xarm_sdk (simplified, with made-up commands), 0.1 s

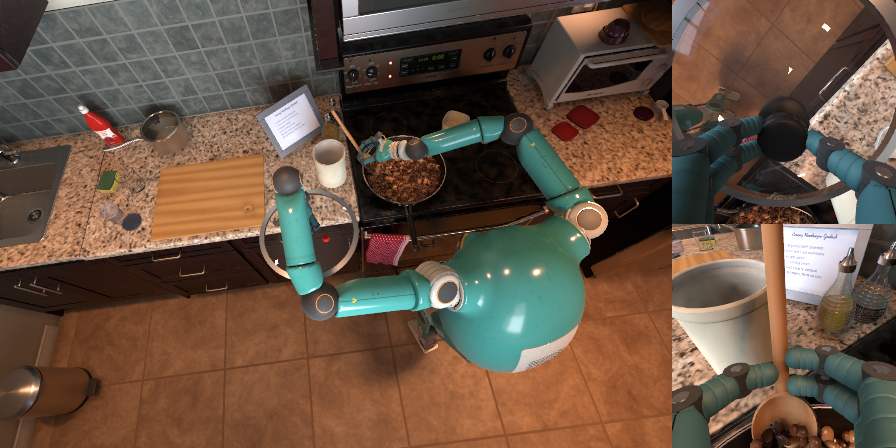R 643 204 119, 64 61 -46, 69 -72 0, 4, tips 0 -13 130, 12 9 131, -12 9 130. L 377 501 243, -1 -1 -100, 93 37 -1, 33, tips 0 26 145, 12 -24 146, -12 -24 146. Base. Camera -84 507 1124, 43 -9 -90, -37 -93 -8
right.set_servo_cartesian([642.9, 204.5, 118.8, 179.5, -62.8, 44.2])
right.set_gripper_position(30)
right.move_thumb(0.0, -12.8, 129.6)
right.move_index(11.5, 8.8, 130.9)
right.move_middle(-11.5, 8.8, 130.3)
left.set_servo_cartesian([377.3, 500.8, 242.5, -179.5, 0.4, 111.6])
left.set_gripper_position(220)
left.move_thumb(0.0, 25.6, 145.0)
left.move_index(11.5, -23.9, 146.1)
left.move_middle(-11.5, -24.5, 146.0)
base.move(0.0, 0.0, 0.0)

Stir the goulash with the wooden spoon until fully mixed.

right.set_servo_cartesian([632.0, 163.6, 100.8, 179.5, -62.8, 46.2])
right.set_gripper_position(0)
right.move_thumb(0.0, 4.2, 116.7)
right.move_index(11.5, -5.7, 121.5)
right.move_middle(-11.5, -6.3, 119.7)
left.set_servo_cartesian([376.8, 499.0, 245.7, -179.5, 0.4, 111.6])
left.set_gripper_position(120)
left.move_thumb(0.0, -5.4, 131.1)
left.move_index(11.5, 0.0, 136.3)
left.move_middle(-11.5, -0.5, 137.0)
base.move(-0.1, 0.0, 0.0)
